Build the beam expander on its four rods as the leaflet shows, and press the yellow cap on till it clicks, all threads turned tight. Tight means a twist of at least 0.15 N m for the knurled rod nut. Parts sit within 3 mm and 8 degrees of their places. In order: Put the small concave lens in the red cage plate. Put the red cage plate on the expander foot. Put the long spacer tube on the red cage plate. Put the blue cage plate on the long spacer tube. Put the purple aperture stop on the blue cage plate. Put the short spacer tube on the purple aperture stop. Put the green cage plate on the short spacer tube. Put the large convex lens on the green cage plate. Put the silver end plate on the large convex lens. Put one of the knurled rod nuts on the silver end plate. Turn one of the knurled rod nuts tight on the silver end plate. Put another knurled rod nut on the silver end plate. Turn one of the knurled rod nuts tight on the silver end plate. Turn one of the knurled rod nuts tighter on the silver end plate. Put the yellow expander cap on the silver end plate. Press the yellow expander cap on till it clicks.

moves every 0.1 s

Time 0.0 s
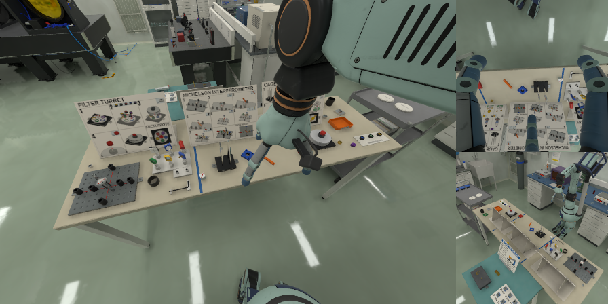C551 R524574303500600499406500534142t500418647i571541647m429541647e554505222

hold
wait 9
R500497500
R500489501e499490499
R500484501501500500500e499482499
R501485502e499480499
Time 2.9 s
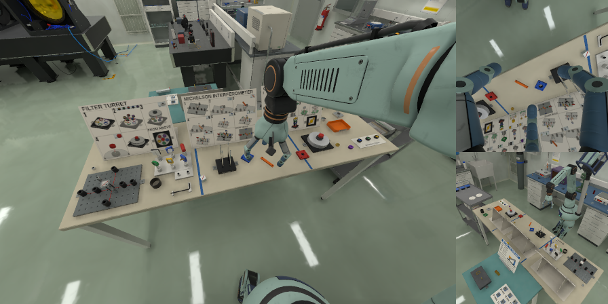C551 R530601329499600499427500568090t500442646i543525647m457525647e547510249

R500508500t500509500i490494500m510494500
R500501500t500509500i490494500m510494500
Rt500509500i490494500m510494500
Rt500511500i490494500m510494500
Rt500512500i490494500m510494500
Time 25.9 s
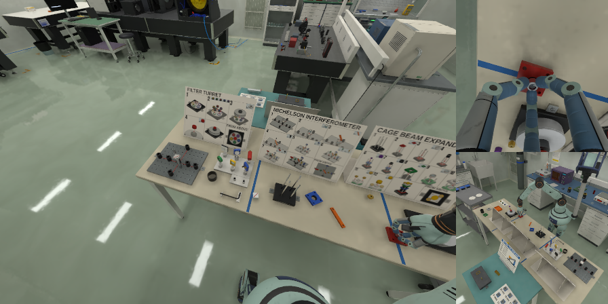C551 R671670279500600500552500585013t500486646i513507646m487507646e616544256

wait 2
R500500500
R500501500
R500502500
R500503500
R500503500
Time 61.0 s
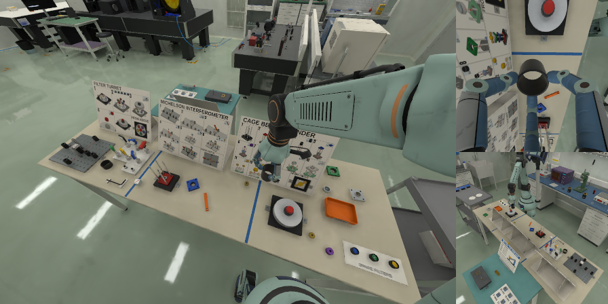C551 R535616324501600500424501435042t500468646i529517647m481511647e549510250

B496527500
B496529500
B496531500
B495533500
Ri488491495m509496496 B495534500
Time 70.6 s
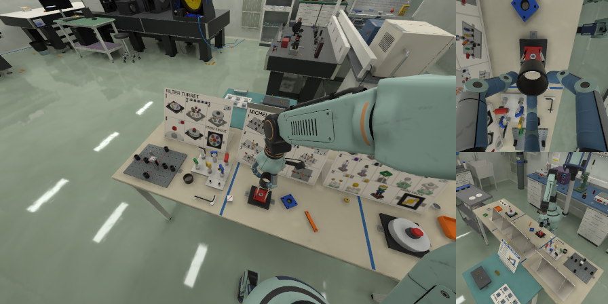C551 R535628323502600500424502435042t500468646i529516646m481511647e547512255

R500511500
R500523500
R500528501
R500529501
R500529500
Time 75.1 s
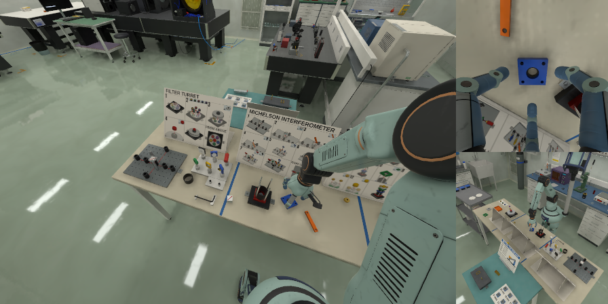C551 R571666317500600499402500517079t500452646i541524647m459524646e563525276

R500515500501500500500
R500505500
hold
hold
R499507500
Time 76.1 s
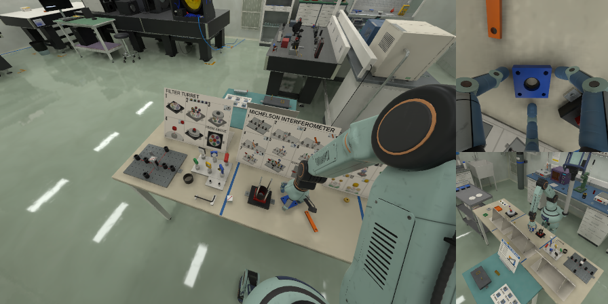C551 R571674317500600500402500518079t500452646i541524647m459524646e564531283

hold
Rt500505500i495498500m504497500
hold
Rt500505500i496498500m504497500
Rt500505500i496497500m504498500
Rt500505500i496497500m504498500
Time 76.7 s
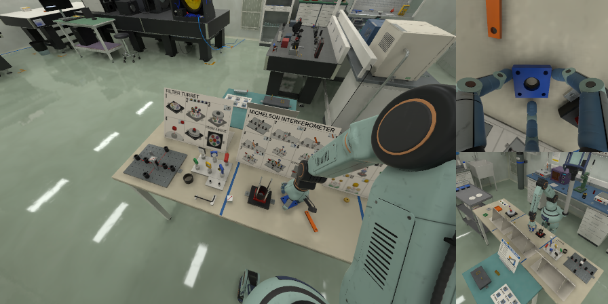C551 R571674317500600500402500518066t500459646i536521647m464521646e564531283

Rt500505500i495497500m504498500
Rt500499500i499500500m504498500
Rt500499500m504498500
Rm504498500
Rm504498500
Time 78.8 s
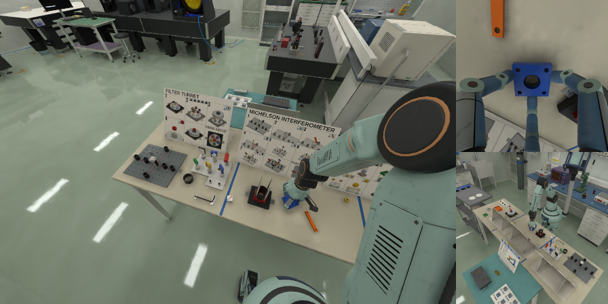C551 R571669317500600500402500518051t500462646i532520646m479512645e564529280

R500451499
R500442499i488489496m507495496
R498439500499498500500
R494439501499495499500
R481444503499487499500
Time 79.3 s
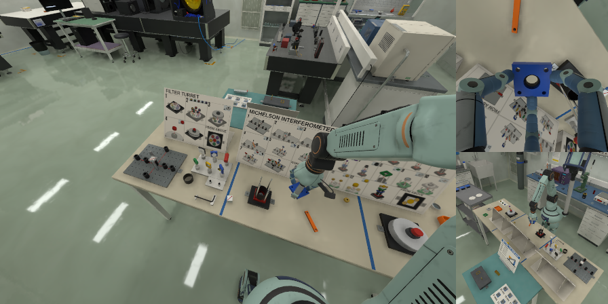C551 R569638318501600500401501512051t500461646i532520646m479512645e558514259

R466453504499478500500
R453470507499469500500t500511497i489488496m507496498
R446485508499463499500
R443494509499461499500
R446498508499463500500
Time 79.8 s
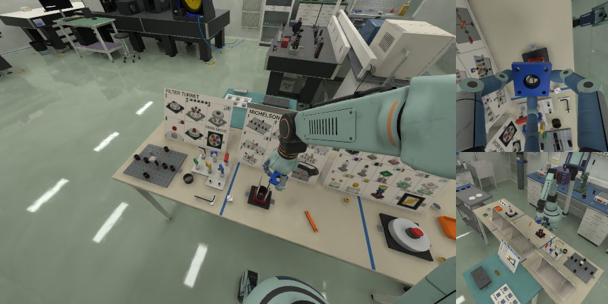C551 R543626322503600500412502452051t500461646i533519646m479512645e550511252

R460504506499473500500
R474509504499483500500
R488508502500492501500m506495497
hold
hold
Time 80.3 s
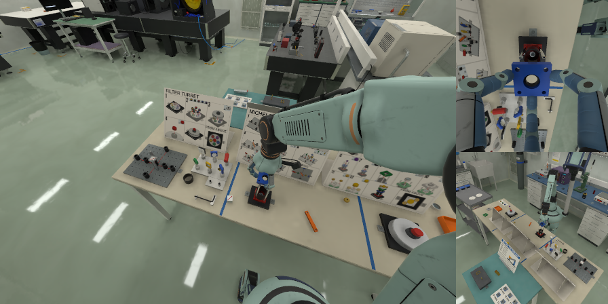C551 R533629323503600500425502434051t500461646i533519646m479512645e546513256

hold
hold
R502501500
R504502499500501500500
R505503498
R504502498500501499500t500512497i489488496m505495498
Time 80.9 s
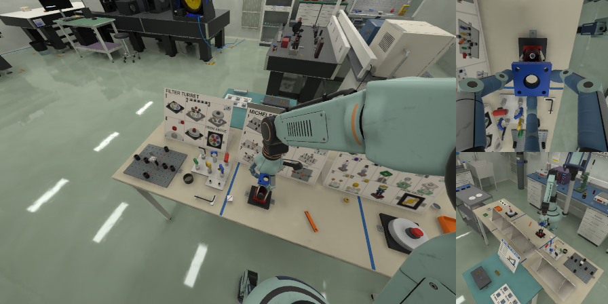C551 R534630323502600500424502435051t500461646i533519646m479512645e547513256

R503503499
R501504500
R500505500
R500505500
R500505500
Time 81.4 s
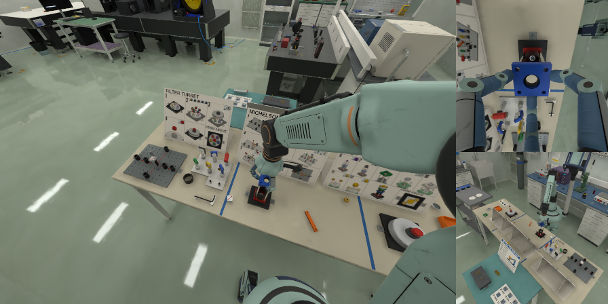C551 R535632322503600500424502435051t500461646i533519646m479512645e546513257

R500504500
R500504500
R500504500
R500505500
R500505500
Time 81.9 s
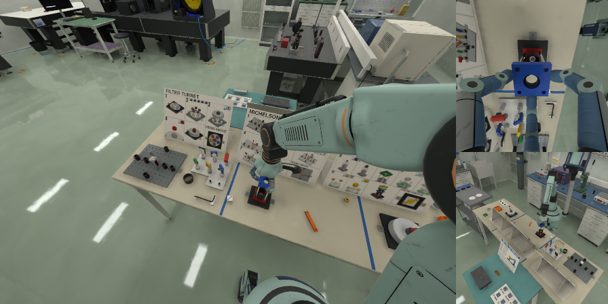C551 R535635322503600500424502435051t500461646i533519646m479512645e546514259

R500505500
R500504500m504496498
hold
hold
hold
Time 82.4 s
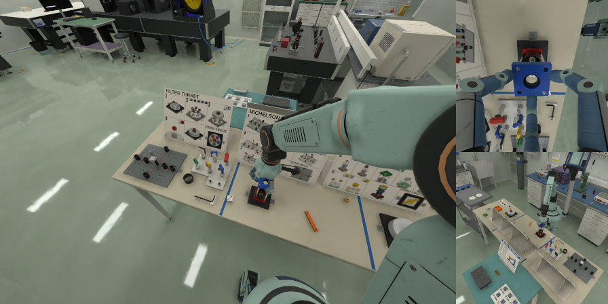C551 R535636322503600500424502435051t500461646i533519646m479512645e546514260

R500511500
R500523500
R500529500
R500529500
R500527500
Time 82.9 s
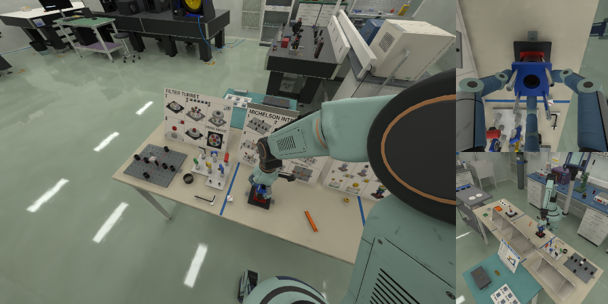C551 R535649322503600499424502435051t500461646i533519646m479512645e545518268

R500521500
R500512500
hold
Rt500513496i489487496m503496499
hold
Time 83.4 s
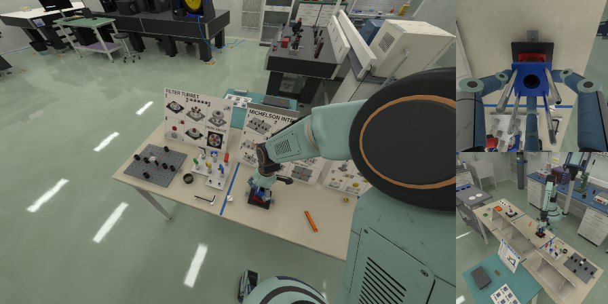C551 R535654322503600500424502435051t500461646i533519646m479512645e544521272

Rt500509498i491491497m502497499
Rt500503500i497497500m501499500
Rt500499500i501500500m500501500
Rt500497500i503501500m498502500
Rt500495500i504502500m496503500
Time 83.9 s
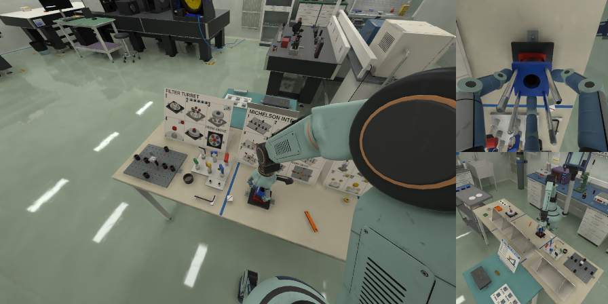C551 R535654322503600500424502435056t500458646i535521646m477513646e544521272

Rt500492500i507503500m485509500
Rt500496500i505503500m486509501
Rt500501500i501501500m489507501
hold
Rt500502500i499499500
hold
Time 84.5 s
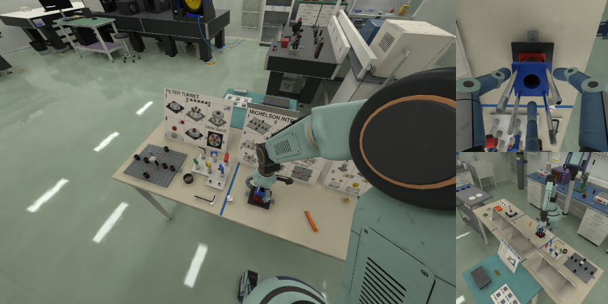C551 R535654322503600500424502435073t500455646i539523646m462522647e544521272

hold
R500485500
R500468500
R500453499
R501445499t500506500i495497500m505497500
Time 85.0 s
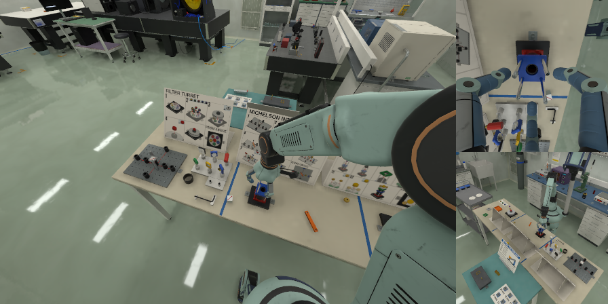C551 R535638322503600500424503435072t500456646i539522646m462522647e545516263

R501441500499501500500t500512500i490494500m511494500
R505445498499502500500t500512500i490494500m511494500
R523462491499508500500t500501500i498499500m502499500
R542484483500514501500t500505499i493496498m507496498
R552500479500517501500t500502500i498499500m502498500
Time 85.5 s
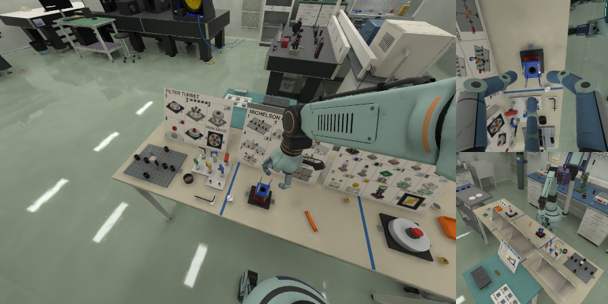C551 R547619317502600500415501447048t500467646i528516646m473516646e550509246

R555508477500518500500t500507499i493496499m507495498
R554511477500518499500t500502501i499499501m500500501
R553511478500518499500t500503499i496498499m504498499
R555511477500519499500t500499501i501501501m498501501
R555511477500518499500t500499500
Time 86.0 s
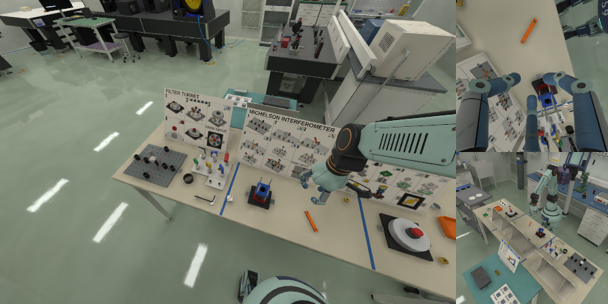C551 R576624304501600500402501478041t500471646i525515646m476514646e556507239

R555512477500518499500
R555512477500519499500m499501500
R554511477500518499500
R556511477500518499500
R555511477500518499500
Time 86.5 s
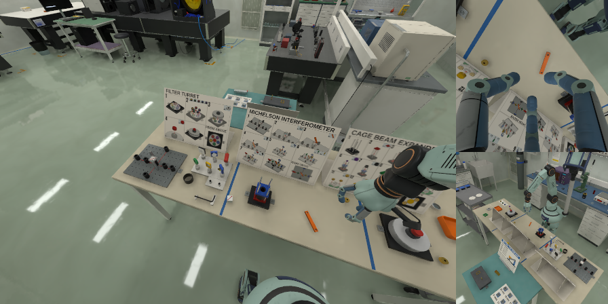C551 R606630292500600500401500512043t500470646i526515647m474515646e563508241

R555511477500519499500
R554511477499519499500
R555512477499518499500
R555512477500518499500
R556512477500519499500
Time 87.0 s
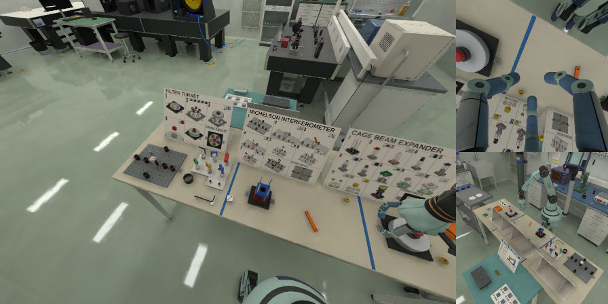C551 R634636279500600501411500545043t500470646i526515647m474515646e578513245

R555511477500518499500
R556512477500518499500
R555511477500519499500
R555511477499519499500
R555512477499518499500
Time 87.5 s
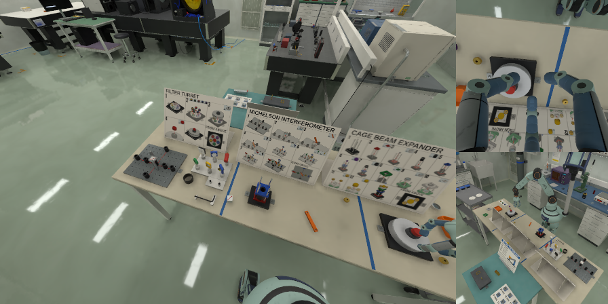C551 R664642266500600500431500573043t500470646i526515647m474515646e598522244

R555512477500518499500
R555512477500519500500
R554511477500519500500
R554511478500518499500
R554512478500518499500
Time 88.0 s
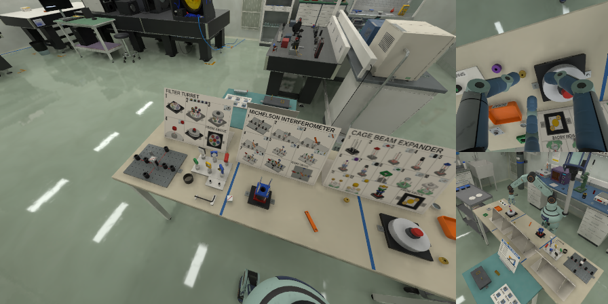C551 R693648254499600501460499592043t500470646i526515647m474515646e618538240

R553514478500518499500
R552517478500517499500
R544528482500514499500
R533539486500511499500
R518537493500506499500
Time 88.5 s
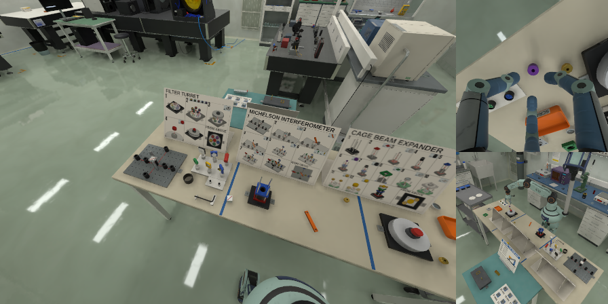C551 R715662244499600501485499599043t500470646i526515647m474515646e635563234

R507529498500503499500
R502516500
hold
hold
hold
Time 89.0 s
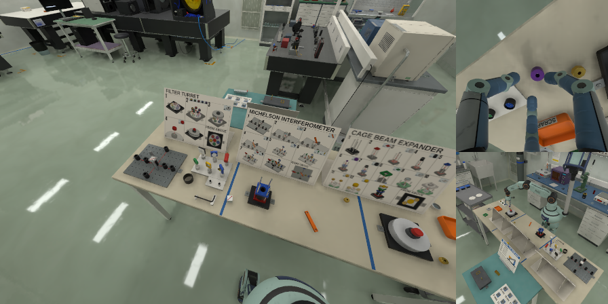C551 R716668243500600501486499599043t500470646i526515647m474515646e638569234

R495503503
R492505506499499499500
R494509505
R498512502500500500500
R500512500
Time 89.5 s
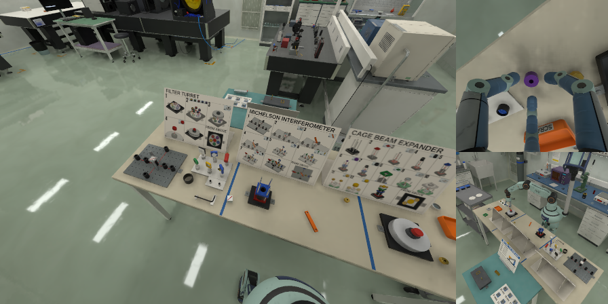C551 R714672245500600500486500599043t500470646i526515647m474515646e637569235

R501508500
R500504500
hold
hold
Rt500504500i495497500m504498500
hold
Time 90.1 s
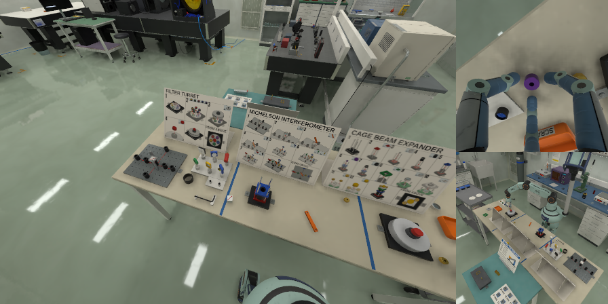C551 R714673245500600500486500599042t500471646i525515647m475515646e638570235

Rt500504500i495497500m504498500
Rt500504500i495497500m504497500
Rt500504500i495497500m504497500
Rt500504500i495497500m504497500
Rt500504500i495497500m504498500
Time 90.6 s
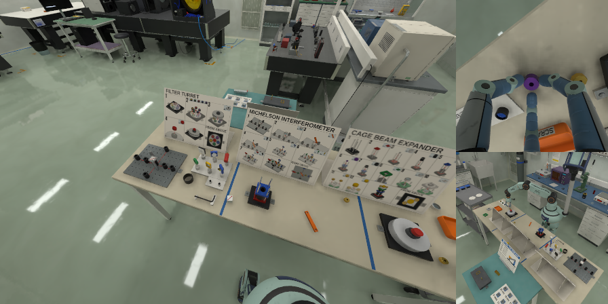C551 R714673245500600500486500599026t500478646i517510647m481511647e638570235

Rt500504500i495497499m504498500
Rt500499500i500499499m504498500
Rm504498500
Rm504498500
Rm505497500
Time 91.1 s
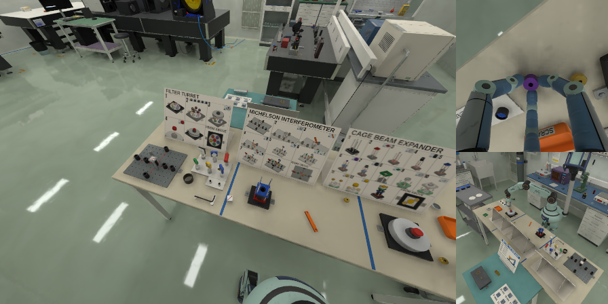C551 R714673245500600500486500599022t500477647i517510647m487508647e638570235

Rm502499500
Rt500504499i495498498m503498498
Rt500508497i491495496m506496496
hold
Rm507496496
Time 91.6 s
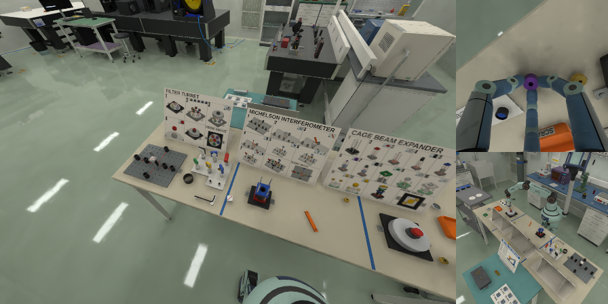C551 R714673245500600500486500599019t500478646i515509646m489507646e638570235

hold
Ri493494497
hold
hold
R499484501
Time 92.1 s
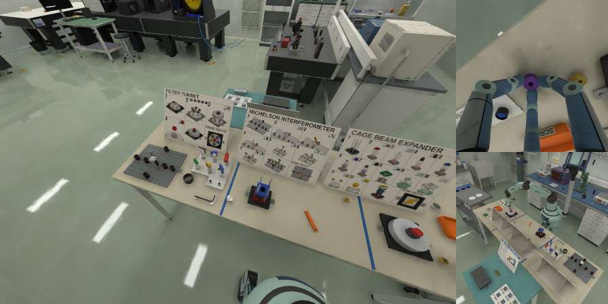C551 R714673245500600500486500599019t500478646i516509647m489507646e638570235

R496467502500498500500
R485456506500495500500
R473454510500491500500
R461462516499487500500t500507497i492493495
R452474520499484500500t500508497i491493495m508495496
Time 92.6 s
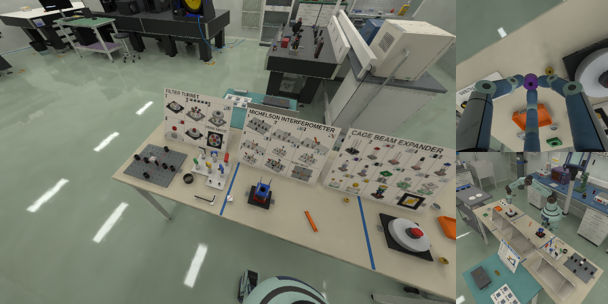C551 R704653250501600500474500596019t500478646i515509646m489507646e627549238

R446484523500481501500t500509496i490492494m509495495
R444489523500481501500
R444492523499481501500
R444492524499480501500t500509497
R444492524500480501500
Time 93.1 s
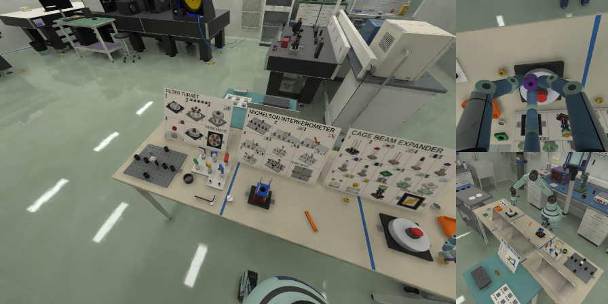C551 R674646262502600500441501581018t500478646i515509646m489506646e607529244

R444492523500481501500
R444492523500481501500
R444492524500481501500
R444493524499481501500
R443492524499480501500
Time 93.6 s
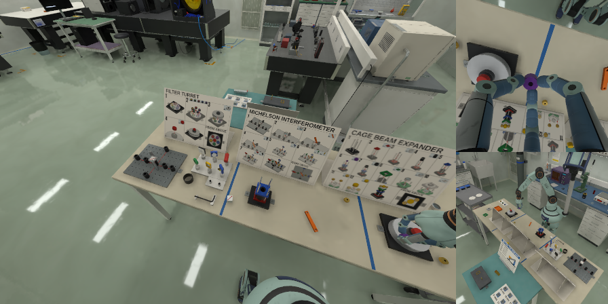C551 R644642275502600499417502555018t500478647i515509646m489506646e588518247

R444492524500481501500m508494496
R444492524500481501500
R444492523500481501500
R443492524500480501500
R445492524500481501500
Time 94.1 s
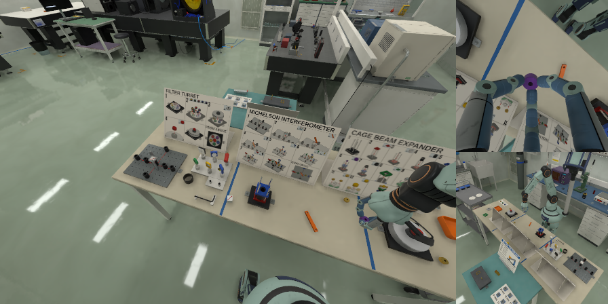C551 R614637288503600499402503522018t500478647i515509646m489506646e570511246

R444492524500481501500
R444492524499481501500
R444491524499481501500
R444492524500481501500t500510496i491491495m508495496
R443492524500480501500
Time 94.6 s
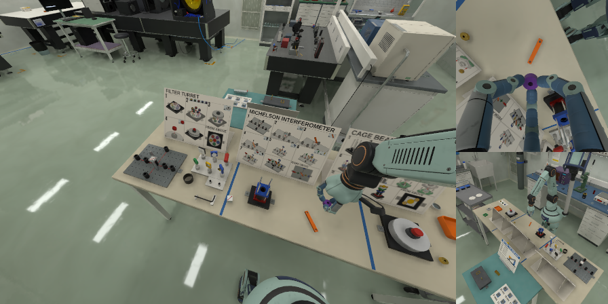C551 R584633301504600499401503486018t500478647i515508646m489506646e559509244

R443492524500480501500
R444491525500481501500
R443491525499481502500
R443492524499481502500
R444492524500481501500
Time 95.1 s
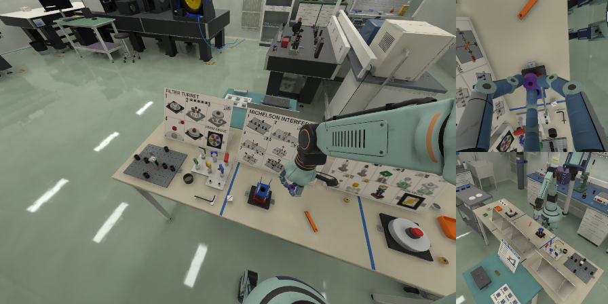C551 R554628314504600499412503452018t500478647i516508646m489506646e552509248

R448494523500482501500
R461501517499487501500
R476507511499492501500
R489506506t500508496i492493495m505496497
Rt500507497i493494496m503497498
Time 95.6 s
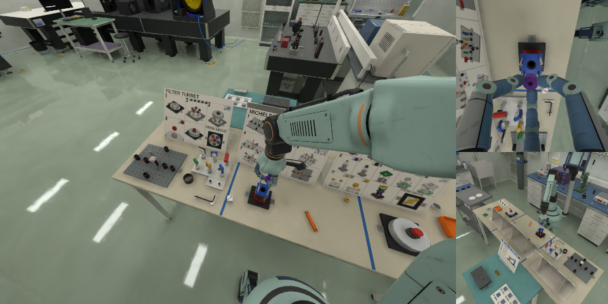C551 R536629322504600498425502434018t500478647i516508646m489506646e547512255

R500500500501500501500
Rt500508497
hold
R500501500
R499509500
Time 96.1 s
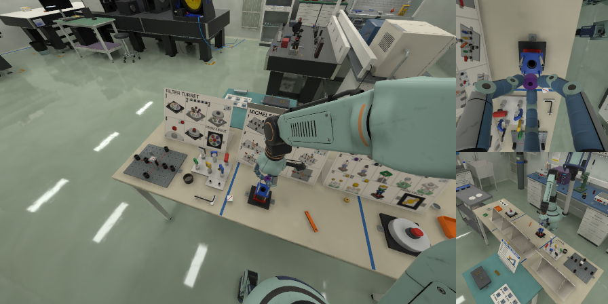C551 R536630322503600499424502434019t500478646i515508646m488506646e547512255

R499518499500500499500
R499523500
R500524501
R500525500
R500523500
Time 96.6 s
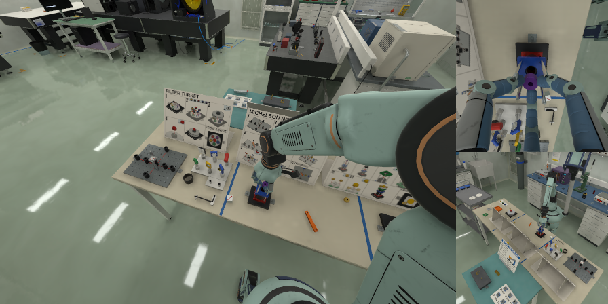C551 R536642322504600499425502434019t500478646i515508646m488506646e546516263

R500521500
R500518500501500500500
R500510500
hold
R500500500
hold
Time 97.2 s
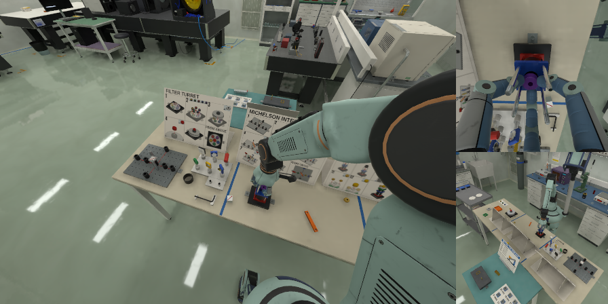C551 R536648322504600500424503434019t500478646i515508646m488506646e545518267

R500501500
R500502499
R500503499
R500503499
R500501500
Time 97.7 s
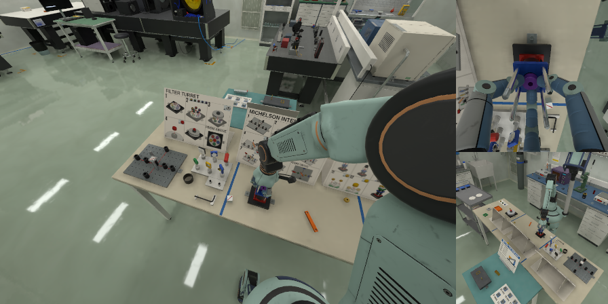C551 R536650321504600500425503434019t500478646i515508646m488506646e545519268

hold
hold
hold
R501499500
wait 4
R500502500
